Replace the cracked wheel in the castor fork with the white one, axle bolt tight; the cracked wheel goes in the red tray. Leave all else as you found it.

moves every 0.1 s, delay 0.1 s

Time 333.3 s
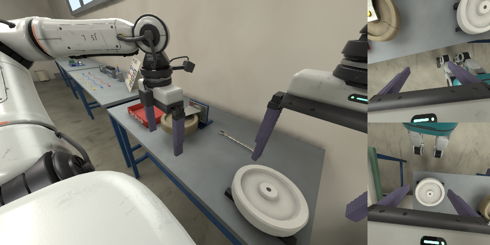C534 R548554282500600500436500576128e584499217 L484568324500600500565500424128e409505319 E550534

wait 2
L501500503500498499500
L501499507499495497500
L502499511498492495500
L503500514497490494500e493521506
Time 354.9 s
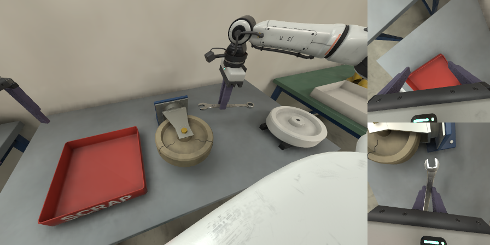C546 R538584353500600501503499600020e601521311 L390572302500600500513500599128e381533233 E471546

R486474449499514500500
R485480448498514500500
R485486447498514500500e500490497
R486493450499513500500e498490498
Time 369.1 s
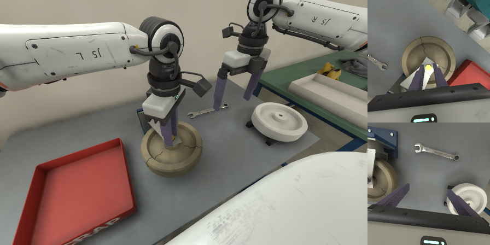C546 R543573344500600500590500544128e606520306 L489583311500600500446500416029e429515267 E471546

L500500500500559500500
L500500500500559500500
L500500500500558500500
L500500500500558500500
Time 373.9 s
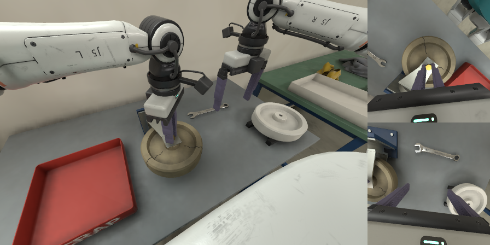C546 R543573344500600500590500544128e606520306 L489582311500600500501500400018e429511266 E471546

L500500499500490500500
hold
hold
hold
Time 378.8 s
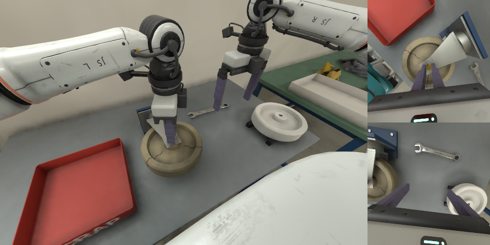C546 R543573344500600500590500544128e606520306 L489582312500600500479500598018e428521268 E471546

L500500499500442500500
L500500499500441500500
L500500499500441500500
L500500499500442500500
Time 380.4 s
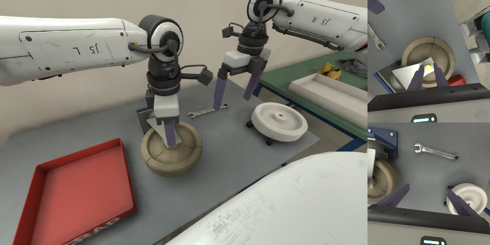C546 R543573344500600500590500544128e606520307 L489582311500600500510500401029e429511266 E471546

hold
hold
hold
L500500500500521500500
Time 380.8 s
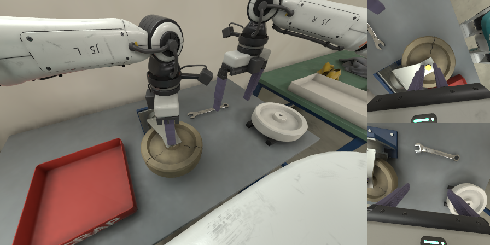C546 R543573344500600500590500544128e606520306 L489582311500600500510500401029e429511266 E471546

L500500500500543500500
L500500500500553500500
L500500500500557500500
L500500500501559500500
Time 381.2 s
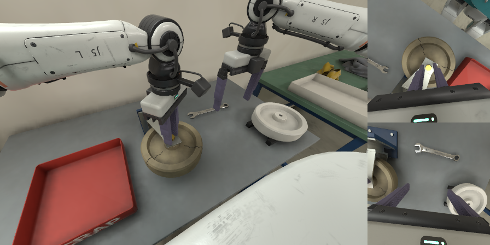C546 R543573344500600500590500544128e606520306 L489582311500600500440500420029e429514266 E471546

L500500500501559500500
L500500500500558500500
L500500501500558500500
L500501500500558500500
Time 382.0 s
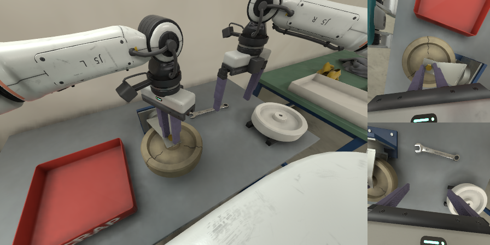C546 R543573344500600500590500544128e606520306 L489582311500600500435500576029e428521268 E471546

L500500500500559500500
L500500500500559500500
L500500500500558500500
L500500500500558500500
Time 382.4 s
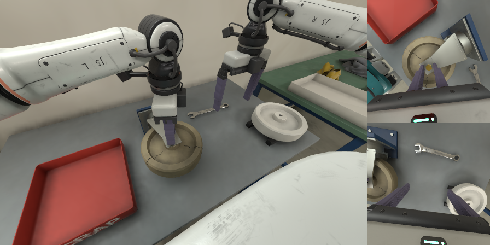C546 R543573344500600500590500544128e606520306 L489582311500600500530500596029e428523268 E471546

L500500500500559500500
L500500500500559500500
L500500500500558500500
L500500500500558500500
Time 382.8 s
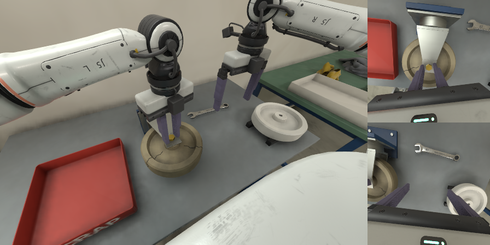C546 R543573344500600500590500544128e606520306 L489582311500600500588500547029e428525269 E471546

L500500500500558500500
L500500500500555500500
L500500500500548500471
L500500500501529500500
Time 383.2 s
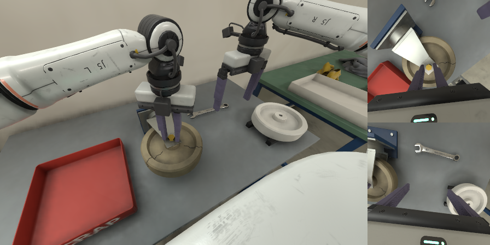C546 R543573344500600500590500544128e606520306 L489582311500600500593500462029e428526269 E471546

L500500500501510500500
hold
hold
hold
L500500500500496500500
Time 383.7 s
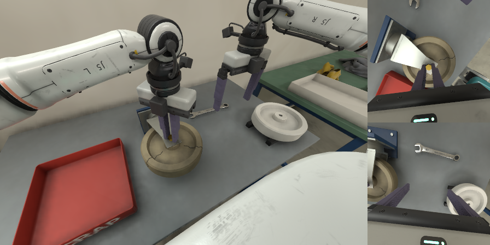C546 R543573344500600500590500544128e606520306 L489582311500600501591500459018e428526269 E471546

L500500500500479500500
L500500500500459500500
L500500500500448500500
L500500500500444500500
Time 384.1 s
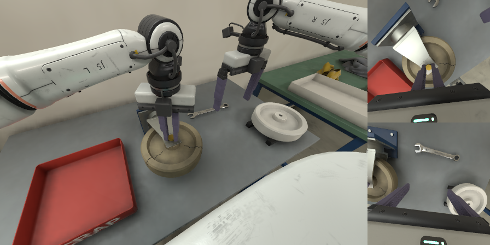C546 R543573344500600500590500544128e606520306 L489582311500600501599500511018e428525269 E471546

L500500500500442500500
L500500500500441500500
L500500500500441500500
L499500500500442499500
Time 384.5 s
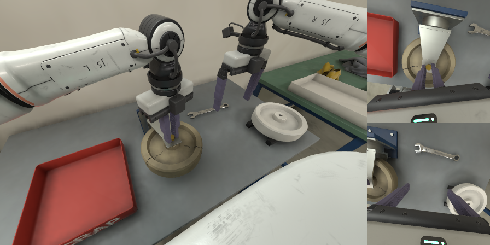C546 R543573344500600500590500544128e606520306 L489582311500600500544500590018e428523268 E471546

L499500500500442499500
L499500500500441500500
L499500500500441500500
L499500499500442500500
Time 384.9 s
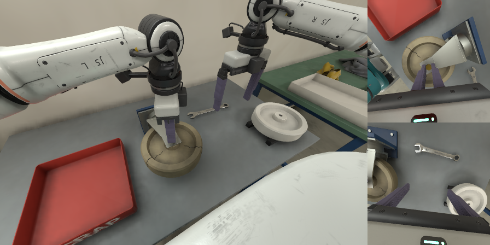C546 R543573344500600500590500544128e606520306 L489582312500600501468499595018e428521268 E471546

L499500499500442500500
L499500499499441500500
L499500499499441500500
L500500499500442500500
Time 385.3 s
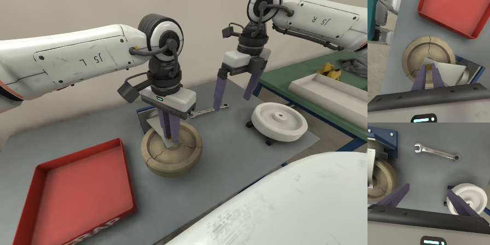C546 R543573344500600500590500544128e606520306 L489582312500600500406500534018e428519267 E471546

L500500499500442500500
L500500499500441500500
L500500499500441500500
L500500499500442500500
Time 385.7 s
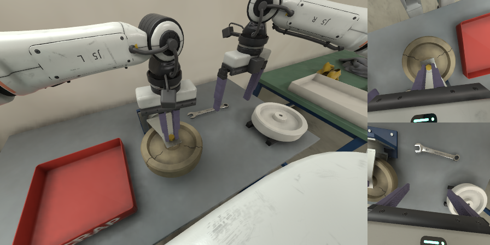C546 R543573344500600500590500544128e606520306 L489582312500600500414500448018e429516267 E471546

L500500499500442500500
L500500499500442500500
L500500499500445500500
L501500499500452499515
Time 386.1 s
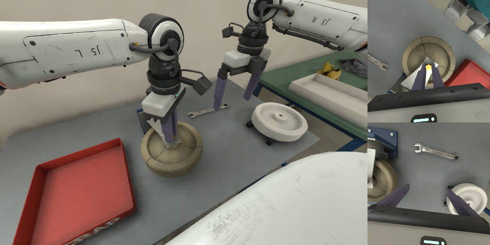C546 R543573344500600500590500544128e606520306 L489582311500600500484500401018e429512266 E471546

L501500499500471500511
L501500499500490500500
hold
L500500500
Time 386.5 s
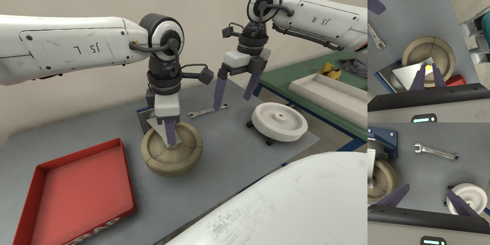C546 R543573344500600500590500544128e606520306 L489582311500600500511500401029e430511266 E471546

hold
hold
hold
L500500500500521500500
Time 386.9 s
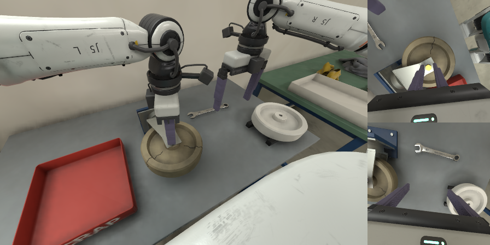C546 R543573344500600500590500544128e606520306 L489582311500600500510500401029e429511266 E471546

L500500500500543500500
L500500500500553500500
L500500500500557500500
L500500500500559500500
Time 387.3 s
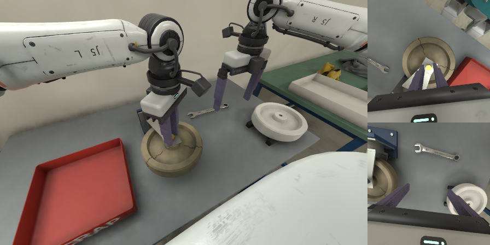C546 R543573344500600500590500544128e606520306 L489582311500600500431500428029e429514266 E471546

L500500501500559500500
L500501500500558500500
L500500500500558500500
L500500500500559500500
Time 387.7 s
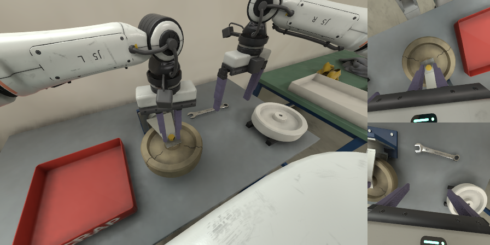C546 R543573344500600500590500544128e606520306 L489582311500600500400500508029e428518267 E471546

L500500500501559500500
L500501500500558500500
L500500500500558500500
L501500500500559500500
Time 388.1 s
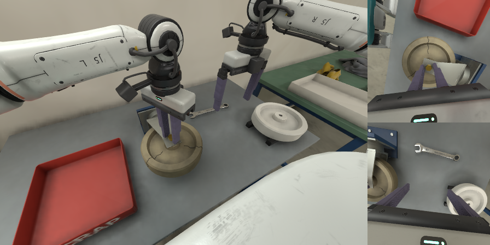C546 R543573344500600500590500544128e606520306 L489582311500600500435500576029e428521268 E472546

L500500500500559500500
L500500500500558500500
L500500500500558500500
L500500500500558500500
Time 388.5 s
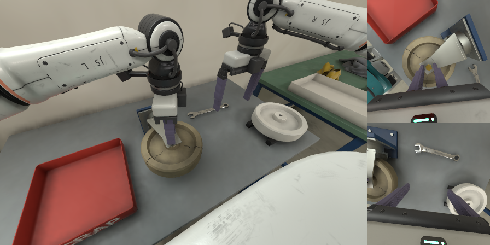C546 R543573344500600500590500544128e606520306 L489582311500600500519500598029e428523268 E471546

L500500500500559500500
L500500500500559500500
L500500500500558501500
L500500500500558501500
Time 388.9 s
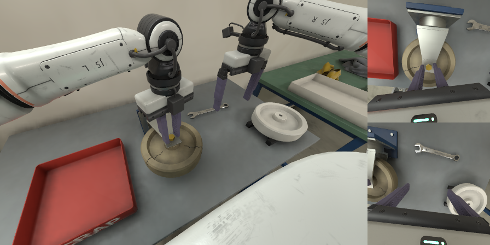C546 R543573344500600500590500544128e606520306 L489582311500600500593500537029e428525269 E472546

L500500500500558500500
L500500500500555500500
L500500500500548500471
L500500500500529500500
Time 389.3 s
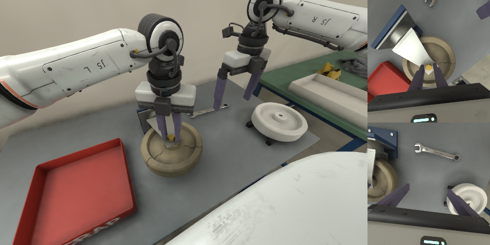C546 R543573344500600500590500544128e606520306 L489582311500600500593500462029e428526269 E471546

L500500500500510500500
hold
hold
hold
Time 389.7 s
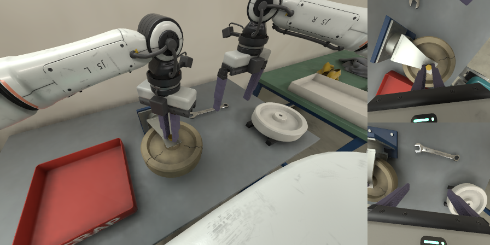C546 R543573344500600500590500544128e606520306 L489582311500600500591500459018e428526269 E471546

L500500500500498500500
L500500500500486500500
L500500500500471500500
L500500500500457500500
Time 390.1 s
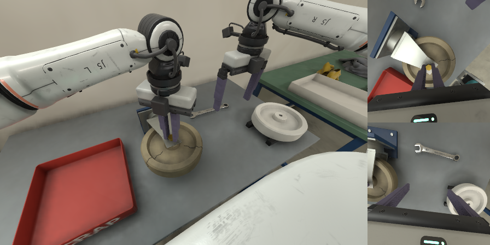C546 R543573344500600500590500544128e606520306 L489582311500600500598500480018e428525269 E471546

L500500500500448500500
L500500500500444500500
L500500500500444500500
L500500500500444500500
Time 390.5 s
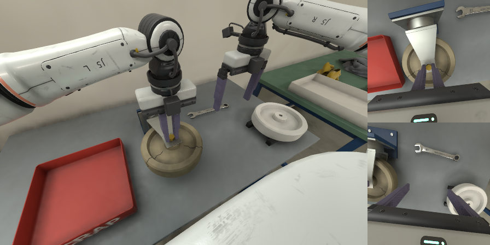C546 R543573344500600500590500544128e606520306 L489582311500600500581500558018e428524269 E471546

L500500500500443500500
L500500500500443500500
L500500500500444500500
L499500500500444500500
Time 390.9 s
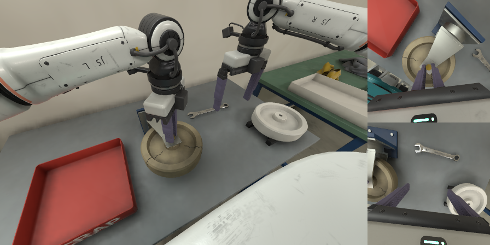C546 R543573344500600500590500544128e606520306 L489582312500600500508500600018e428522268 E471546

L499500499500443500500
L499500499500443500500
L500500499500444500500
L500500499500444500500
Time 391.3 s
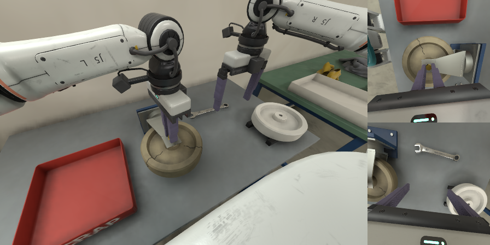C546 R543573344500600500590500544128e606520306 L489581312500600500430500571018e428520268 E471546

L500500499500443500500
L500500499500443500500
L500500499500444500500
L500499499500444500500
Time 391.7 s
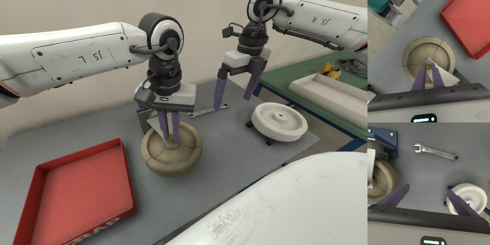C546 R543573344500600500590500544128e606520306 L489581312500600500400500493018e429517267 E471546

L500497499500445500500
L500496499500453500500
L500495499500464500500
L500497500500480500500
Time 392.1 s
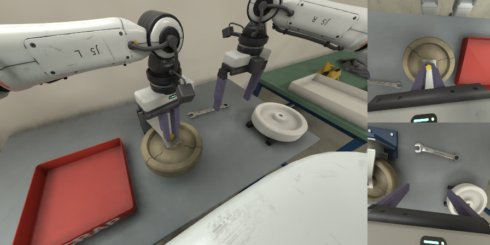C546 R543573344500600500590500544128e606520306 L489580311500600500429500429018e429514266 E471546

L500499500500493500500
hold
hold
L500497500
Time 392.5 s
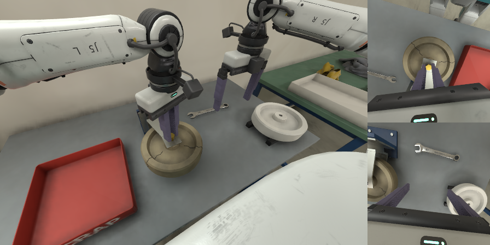C546 R543573344500600500590500544128e606520306 L489580311500600500434500425018e429514266 E471546

L500493500
L500487500
L500481500
L501476500
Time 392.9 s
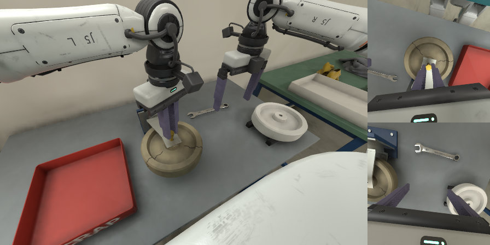C546 R543573344500600500590500544128e606520306 L489575311500600500434500425018e429511266 E471546

L500472500
R497500498 L498471499
R492500495 L493473499
R483500490 L480477499
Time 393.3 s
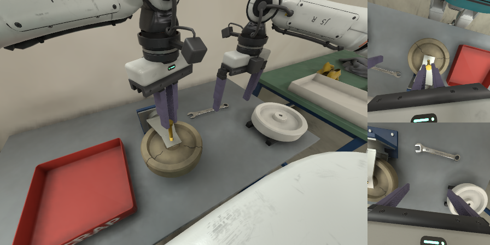C546 R541573343500600500590500544128e606519307 L488562311500600500434500425018e430506264 E471546

R475500485 L467482499
R468500480 L455491498
R463500477 L449497498
R461500475e475481511 L447502497
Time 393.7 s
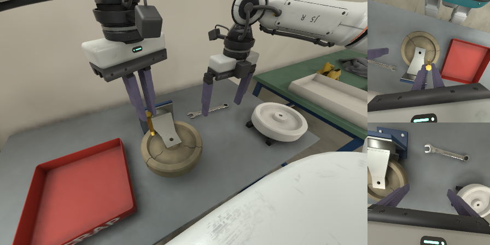C546 R528573335500600500590500544128e598515312 L470558311500600501434501425018e417505258 E471546

R460500475 L446505497
R460501476 L446505497
R461504476 L446505498
R465507478 L447506498
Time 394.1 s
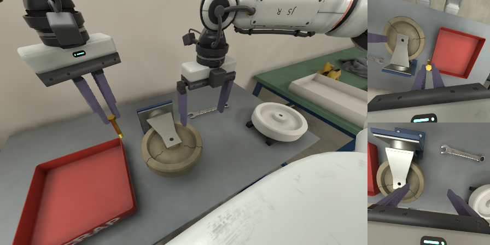C546 R510574324500600500590499544128e584507317 L446560310500600500434501425018e402508250 E471546

R470510481 L447506497
R476511485 L446505498
R482510489 L446505498
R488508493 L446505498
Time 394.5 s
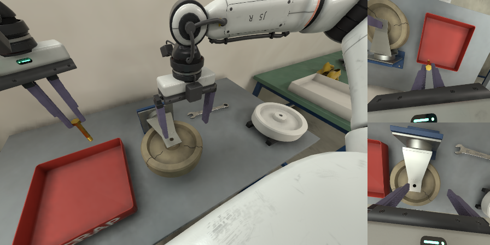C546 R499578317500600500590500544128e574505320 L422562309501600500434500425018e391512242 E471546

R494506496 L447505497
R498504498 L447505497
R499501500e501497499 L447506498
L446506498
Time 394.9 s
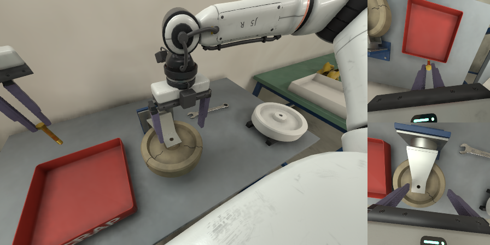C546 R497580316500600500590500544128e572505320 L395565307501600500434500425018e385515235 E471546

L447505498
L449504498
L453505498
L461504498
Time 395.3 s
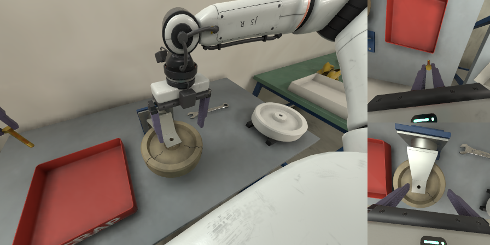C546 R497580316500600500590500544128e572505320 L376567306501600500434501425018e384517234 E471546

L469503499
L480502500
L488501500
hold
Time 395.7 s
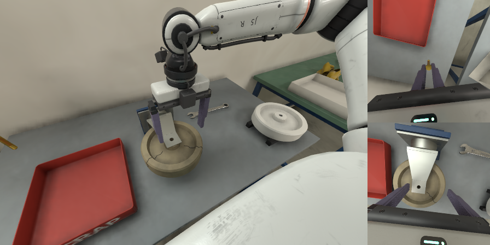C546 R497580316500600500590500544128e572505320 L365568306500600500434500425018e384518235 E471546

hold
L500499500
hold
hold
R500502500
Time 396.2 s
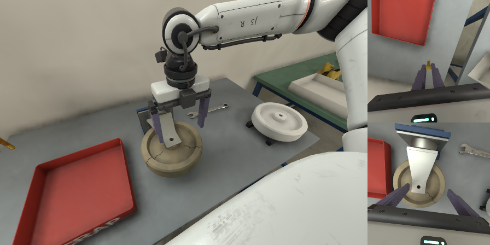C546 R497580316500600500590500544128e572505320 L365568306500600500434500425018e384518235 E471546

R501505500
R501508500
R500510500
R500512499
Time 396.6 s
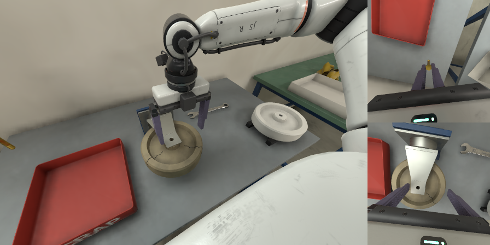C546 R497584316500600500590500544128e572506321 L365568306500600500434500425018e384518235 E471546

R500513500500499500500
R500512500 L500500500
R500510500
R500507500
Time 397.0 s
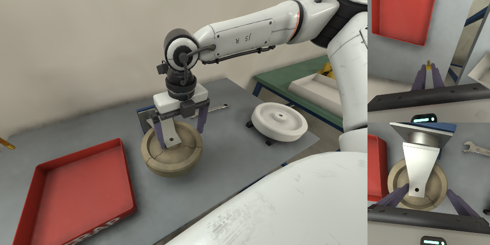C546 R497589316500600500589500545128e571508322 L365568306500600500434500425018e384518235 E471546

R500504500
hold
R500501500500500500460
R500501500500500500460
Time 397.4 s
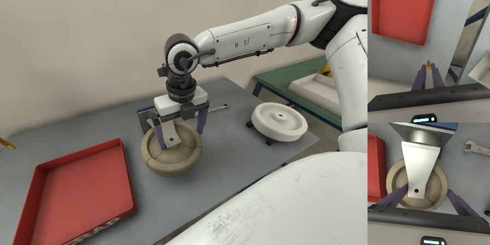C546 R497590316500600500589500545126e571509322 L365568306500600500434500425018e384518235 E471546

R500500500500500500460
R501500500500500500460
R501500500500500500490
R500500500500500500490
R500500500500500500490
hold
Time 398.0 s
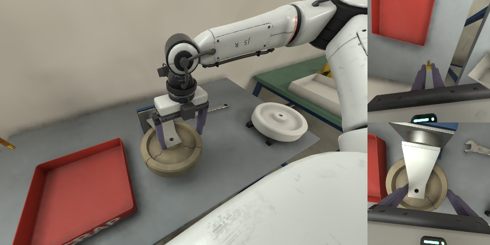C546 R497590316500600500589500545124e571509322 L365568306500600500434500425018e384518235 E471546

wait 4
R499500499
R498499497
R497499493500500501500
R497498487
R498498482499500501500
R499498479
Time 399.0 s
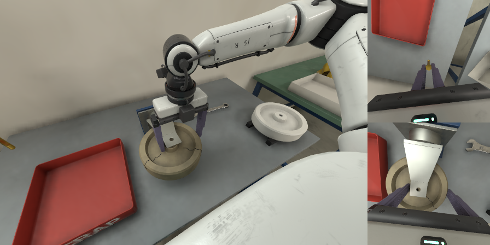C546 R497590312499600500590501544124e570508322 L365568306500600500434500425018e384518235 E471546

R499497477
R498497477499500502500
R496497478e496493498
R493496480498499502500
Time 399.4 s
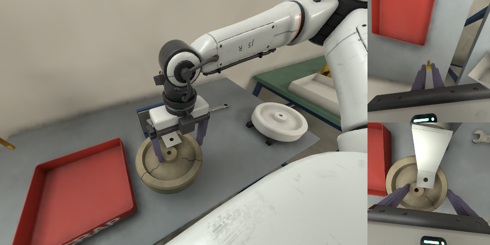C546 R496590301499600500590501544124e567506322 L365568306500600500434500425018e384518235 E472546

R490495481
R485496482499500503500
R482496483
R480496483
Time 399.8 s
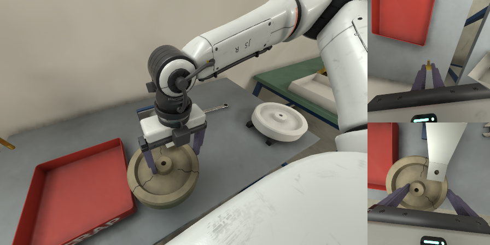C546 R491589294497600499590503544124e559503322 L365568306500600500434500425018e384518235 E471546

R479496483
R478495483
R478493484
R478487488500500501500
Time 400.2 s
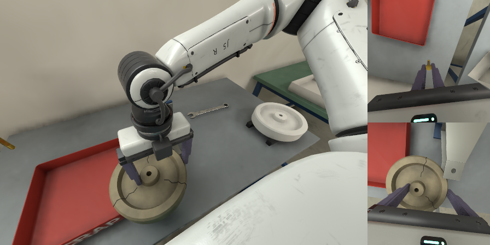C546 R482589287498600499590503544124e546501320 L365568306500600500434500425018e384518235 E471546

R475484492500500500500
R468488495e472495491
R462493498500500501500e469499491
R458495501e468503491
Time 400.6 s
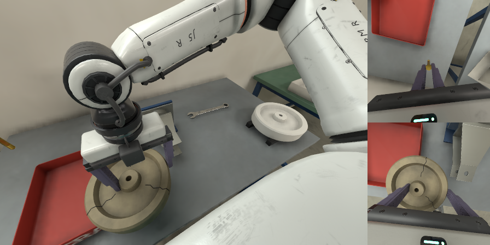C546 R469585284500600499590500544124e532500317 L365568306500600500434500425018e384518235 E471546

R456496502e468506490
R455497502e468508489
R455497502e468508487
R457496502e470508486
